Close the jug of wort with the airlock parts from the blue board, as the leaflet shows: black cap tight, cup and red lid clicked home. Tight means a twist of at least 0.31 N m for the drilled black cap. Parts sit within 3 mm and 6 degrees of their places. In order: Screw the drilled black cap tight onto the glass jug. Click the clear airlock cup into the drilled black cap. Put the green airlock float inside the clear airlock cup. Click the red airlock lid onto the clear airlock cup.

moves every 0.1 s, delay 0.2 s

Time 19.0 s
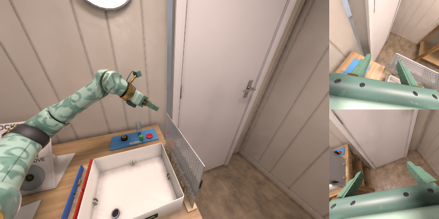C528 R624543296488563577599500515110e631548192 L486559371563564543556500417065e397558312 E526528

Le495484497
hold
Le497494498
hold
hold
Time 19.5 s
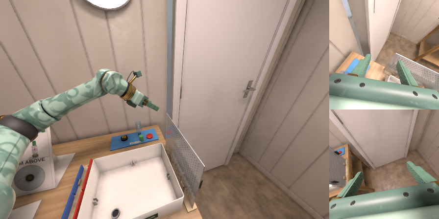C528 R624543296488563577599500515110e631548192 L487559371563564543556500417065e394550311 E526528

hold
L495503502498495502500
L490506504497488505500
L483510507494479507500
L476513509492472508500
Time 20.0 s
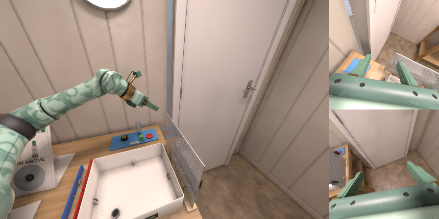C528 R624543296488563577599500515110e631548192 L486560371562565544559500419065e394549311 E526528

L472516510489468509500
L470517510488466508500
L470519509487466507500
L470521507486466505500
L470523506486465504500
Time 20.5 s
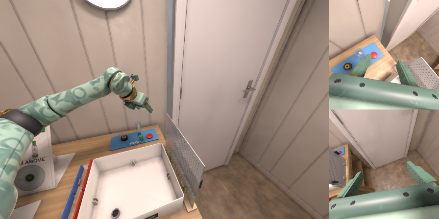C528 R624543296488563577599500515110e631548192 L473567376527580554590499457065e398546314 E526528

L470525506486465502500
L470526506486465500500
L471529506486465498500
L471532506487466496500
L472534507488466495500
